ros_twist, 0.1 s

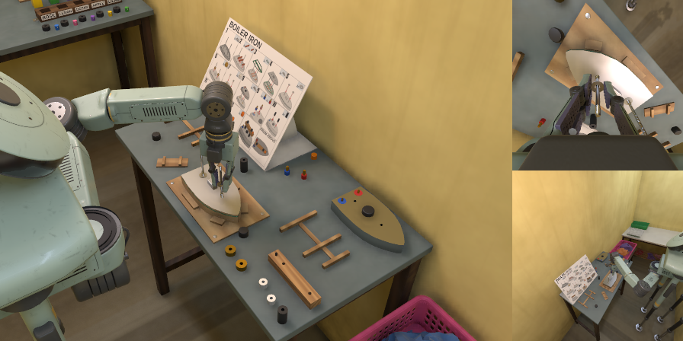R 603 153 95, 0 1 -100, -65 76 1, 20. Base. Camera 122 -726 1023, 41 62 -67, 83 -55 0

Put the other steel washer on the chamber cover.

twist: {linear: {x: -0.001, y: 0.000, z: -0.089}, angular: {x: 0.00, y: 0.00, z: 0.00}}
gripper: {position: 0.017}
cmd_vel: {linear: {x: 0.000, y: 0.000}, angular: {z: 0.00}}
